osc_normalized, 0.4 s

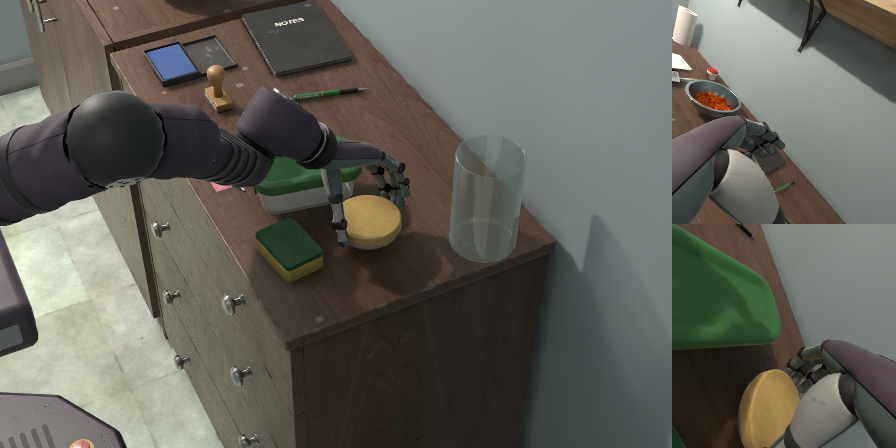R 678 -219 48, 16 -36 -92, 91 42 0, 93, tips 16 -11 141, 21 97 141, 4 97 141, -13 93 136, -27 95 121. L 471 158 326, 74 -56 -38, -57 -82 9, 114, tips 15 24 137, 21 -109 141, 4 -109 141, -13 -110 136, -28 -111 118. Camera 114 -1299 1147, 32 67 -67, 90 -44 -1

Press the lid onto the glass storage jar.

[0.078, -0.044, 0.555, -0.002, 0.001, 0.241, -0.37, 0.000, 0.000, 0.000, 0.000, 0.000, 0.000, 0.000, 0.000, 0.000, 0.000, 0.000, 0.000, 0.000, 0.000, 0.000, 0.000, 0.000, 0.000, 0.000, 0.000, 0.000, -1.00, 0.000, 0.000, 0.000, 0.000, 0.000, 0.000, 0.000, 0.000, 0.000, 0.000, 0.000, 0.000, 0.000, 0.000, 0.000]
